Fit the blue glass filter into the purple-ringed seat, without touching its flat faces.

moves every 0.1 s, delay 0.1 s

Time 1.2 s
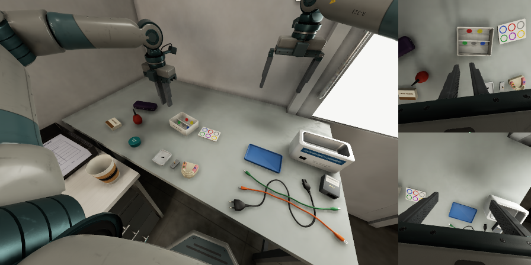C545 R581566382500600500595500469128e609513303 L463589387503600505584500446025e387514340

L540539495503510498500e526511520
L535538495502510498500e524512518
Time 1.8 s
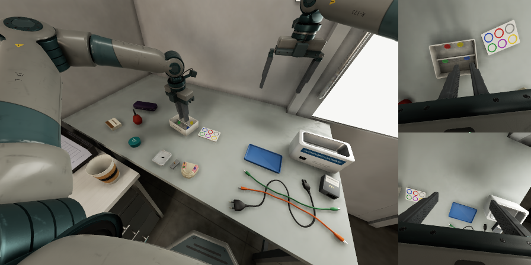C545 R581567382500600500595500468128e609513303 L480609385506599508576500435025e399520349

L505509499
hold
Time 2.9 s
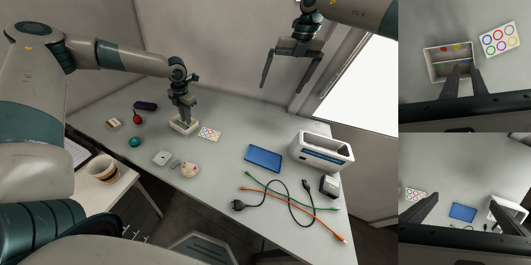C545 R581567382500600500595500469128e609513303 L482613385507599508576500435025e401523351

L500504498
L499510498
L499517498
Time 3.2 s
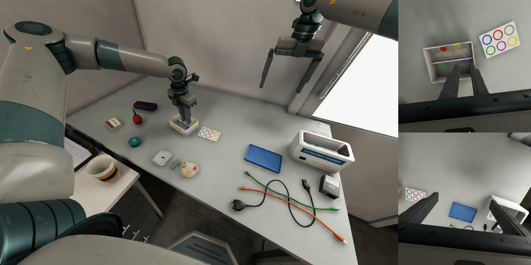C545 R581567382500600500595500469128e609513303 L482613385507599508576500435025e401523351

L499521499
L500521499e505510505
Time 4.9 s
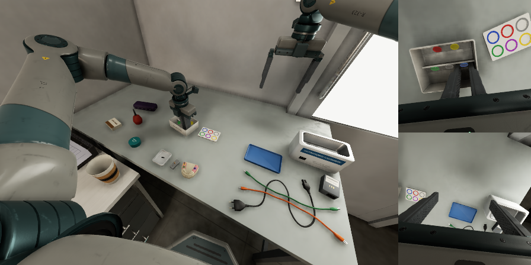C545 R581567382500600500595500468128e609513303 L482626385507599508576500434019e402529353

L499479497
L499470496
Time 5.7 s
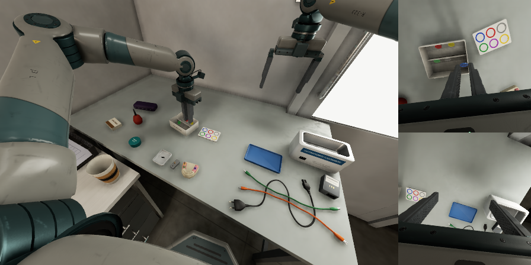C545 R581567382500600500595500469128e609513303 L490607380497600496576500435020e418518355

L551510481486500512500
L542522483487500511500
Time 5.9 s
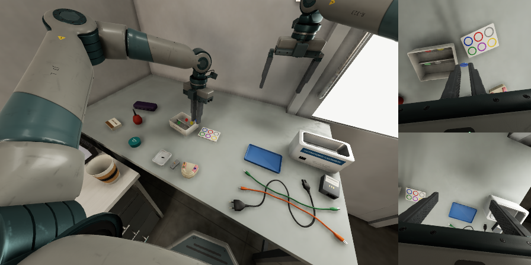C545 R581567382500600500595500469128e609513303 L497607378491599490575500434020e425518356

L528530488490500509500
L515531493492500507500
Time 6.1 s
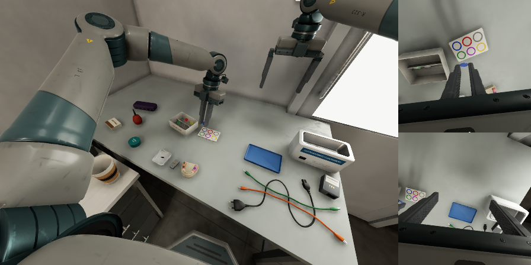C545 R581567382500600500595500469128e609513303 L505610375484597481575500434020e439521359

L507526496
L503518498
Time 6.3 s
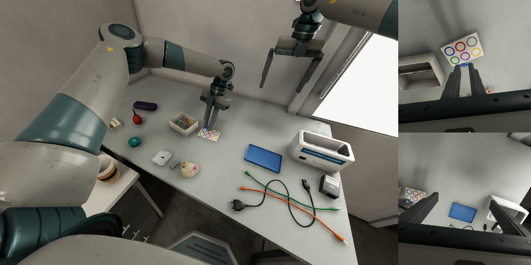C545 R581567382500600500595500469128e609513302 L509617373478594475575500434020e448528360

L501509499
hold
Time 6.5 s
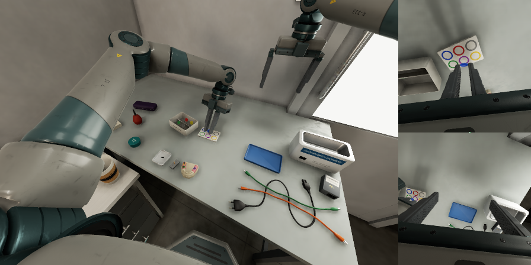C545 R581566382500600500595500468128e609512302 L509620373478594474575500434020e449530360

hold
L500499499
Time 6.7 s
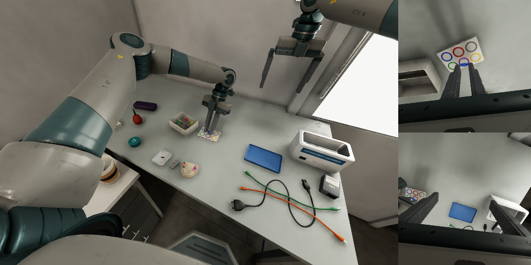C545 R581566382500600500595500468128e609513302 L510621373478594474575500434020e449530361

hold
hold
L498502498502500499500
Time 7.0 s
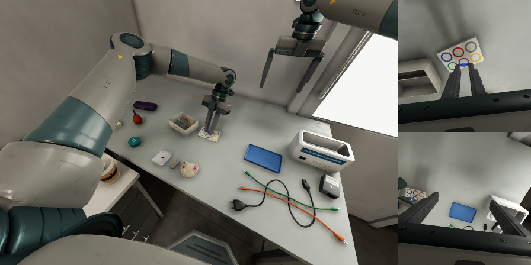C545 R581566382500600500595500468128e609513302 L510621373478594474575500434020e449530361

L497505496503500498500
L496508495504500497500
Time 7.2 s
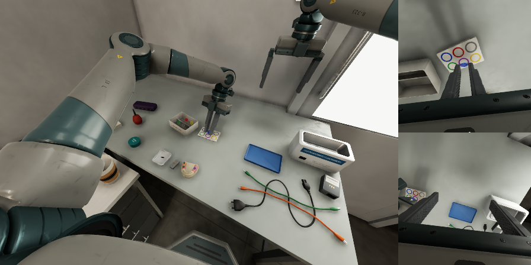C545 R581566382500600500595500469128e609513302 L509621373478594475575500434020e449530361

L496508496503500497500e491500500
L497507496502500498500
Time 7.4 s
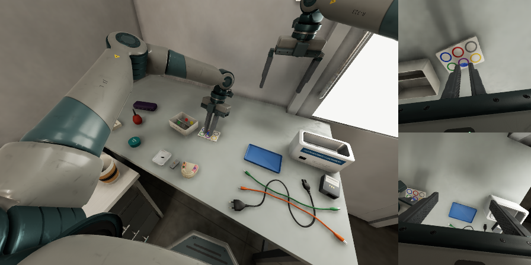C545 R581566382500600500595500469128e609513303 L509623372480595478575500434020e447529361

L498505497
L498503498
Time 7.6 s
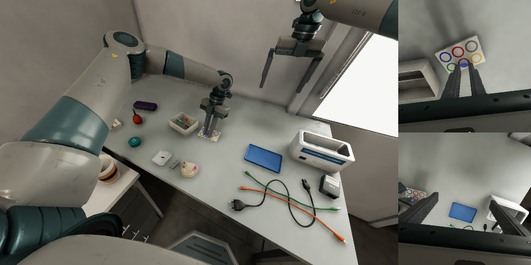C545 R581566382500600500595500469128e609513303 L508624371481596479575500434020e445529361

L499502499
L499501498
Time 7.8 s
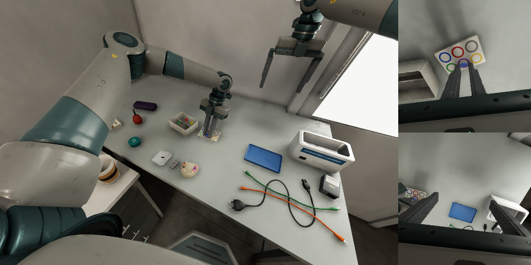C545 R581566382500600500595500469128e609513303 L508625371481596479575500434020e445529361

L499500498
hold
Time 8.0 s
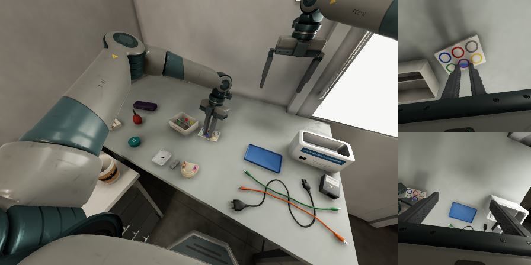C545 R581566382500600500595500469128e609513303 L508625371481596479575500434020e445529361

L499499498
L499499498
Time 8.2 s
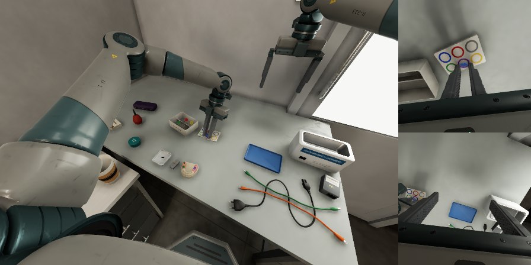C545 R581566382500600500595500469128e609513303 L508625371481596479575500434020e445529361

hold
L499499498
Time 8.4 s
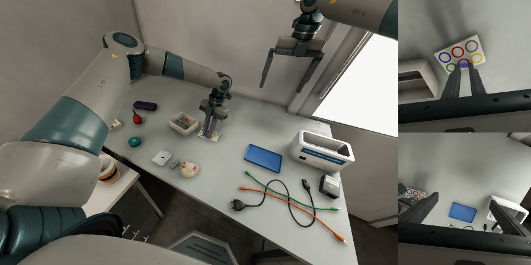C545 R581566382500600500595500469128e609513303 L508625371481596479575500434020e445529361

hold
L499499499
hold
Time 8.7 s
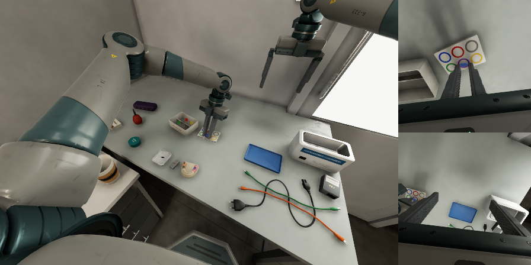C545 R581566382500600500595500469128e609513303 L508625371481596479575500434020e444529361

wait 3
L499499499
hold
hold
L500499499500500500506
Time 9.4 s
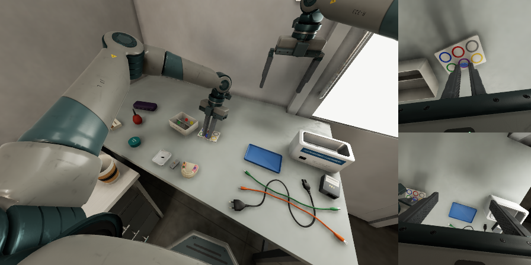C545 R581566382500600500595500469128e609513303 L507625371481596479575500434020e444529361

hold
hold
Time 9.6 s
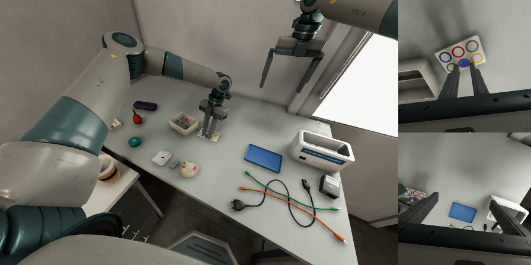C545 R581566382500600500595500469128e609513303 L507625371481596479575500434026e444529361

hold
L499496499500500500503
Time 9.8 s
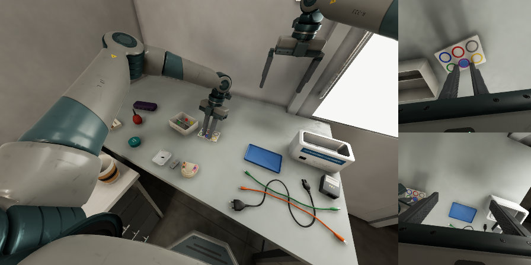C545 R581566382500600500595500469128e609513303 L508625371481596479575500434026e444529361

L499491499
L499482499501500500514
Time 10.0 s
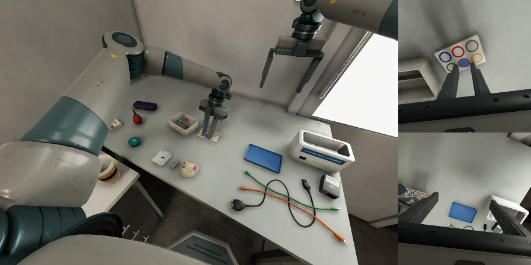C545 R581566382500600500595500469128e609513302 L507624371481596478575500434029e444529361

L500471499
L500460499500500500516e498480495
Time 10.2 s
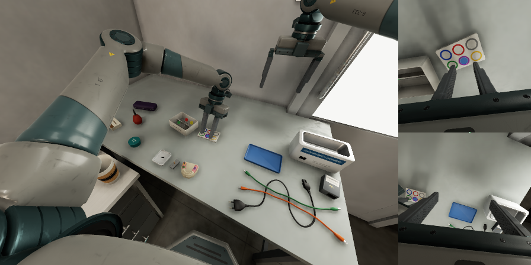C545 R581566382500600500595500469128e609513302 L507621371481596479575500434043e444528360

L500453499e498475493
L500456498
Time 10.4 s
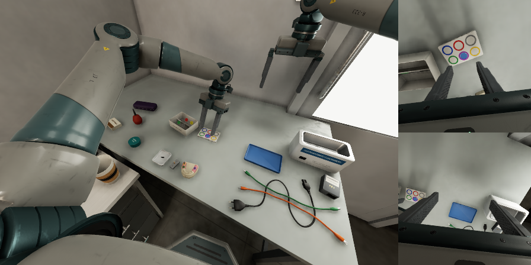C545 R581566382500600500595500469128e609513302 L507614371482596479575500434058e443524360

L499467498500500500500
L499480499
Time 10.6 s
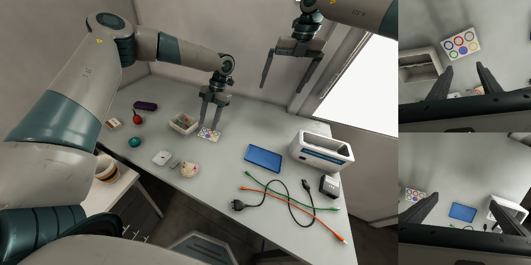C545 R581567382500600500595500469128e609513303 L507606371482596479575500434058e442519358

L500490499
L500496499
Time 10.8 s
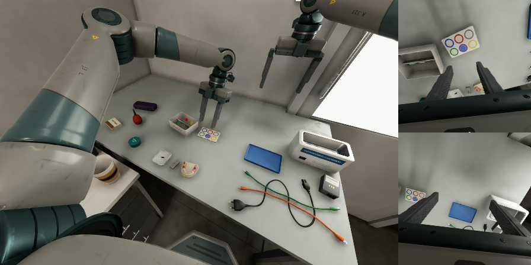C545 R581567382500600500595500468128e609513303 L507603371482596479575500434058e441517358

hold
hold
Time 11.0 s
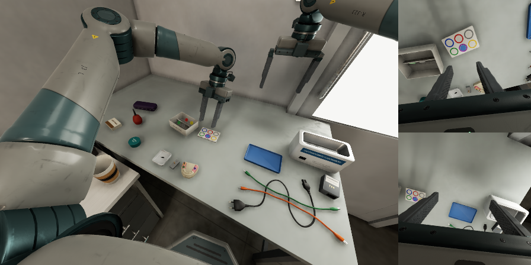C545 R581567382500600500595500469128e609513303 L507603371482596479575500434058e441517357

hold
hold
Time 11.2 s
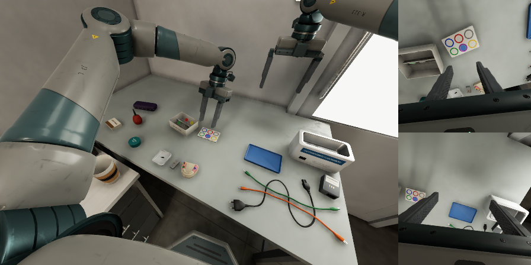C545 R581567382500600500595500469128e609513303 L507603371482596479575500434058e441517357

hold
hold
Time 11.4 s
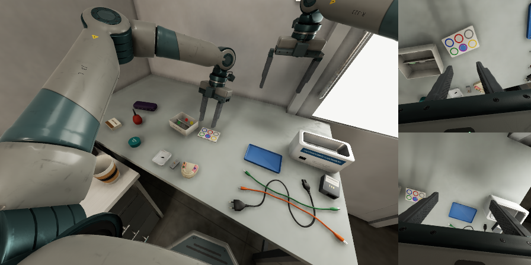C545 R581567382500600500595500469128e609513303 L507603371482596479575500434058e441517357

hold
hold
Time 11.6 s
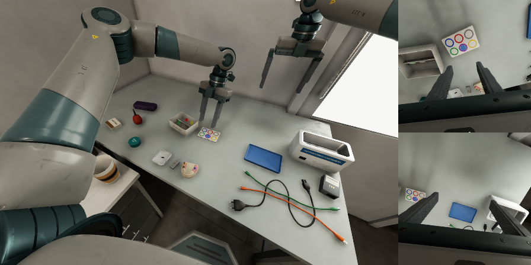C545 R581567382500600500595500469128e609513303 L507603371482596479575500434058e441517357

done
